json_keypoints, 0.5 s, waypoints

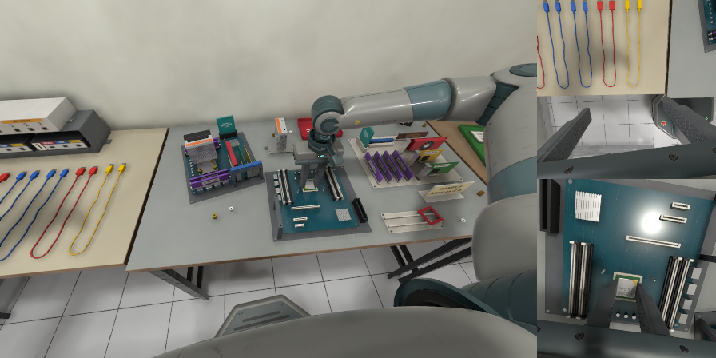R 497 -229 26, 0 0 -100, 10 100 0, 33. L 426 492 307, 0 0 -100, 3 -100 0, 128. Base. Head -12 52. Camera 128 -14 563, 60 -12 -79, -20 -98 0
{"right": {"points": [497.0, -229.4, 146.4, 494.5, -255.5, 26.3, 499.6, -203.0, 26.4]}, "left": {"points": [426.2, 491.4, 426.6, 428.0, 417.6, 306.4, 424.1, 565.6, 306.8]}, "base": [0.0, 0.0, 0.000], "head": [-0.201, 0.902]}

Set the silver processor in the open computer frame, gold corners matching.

{"right": {"points": [496.6, -229.4, 145.6, 493.5, -261.0, 25.5, 499.7, -196.9, 25.7]}, "left": {"points": [426.2, 491.2, 426.9, 428.0, 417.4, 306.8, 424.1, 565.3, 307.1]}, "base": [0.0, 0.5, 0.000]}
